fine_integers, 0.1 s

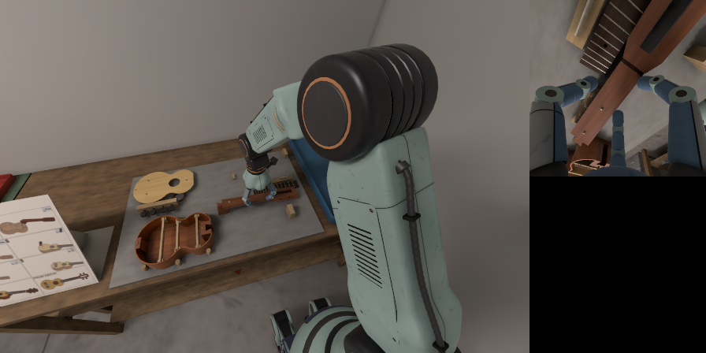R 449 110 66, 0 0 -100, -100 -7 0, 61, tips 0 -39 147, 33 19 147, -33 20 147. Base. Camera 48 190 667, 62 -16 -77, -26 -97 0
44913,11029,6557,-22997,21381,7,6093,0,-3880,14690,3305,1895,14674,-3306,1974,14676,0,0,0

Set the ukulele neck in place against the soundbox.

44381,10965,6558,-22984,21372,-14,7195,0,-4186,14683,3905,2195,14674,-4006,2173,14576,-2,-7,0
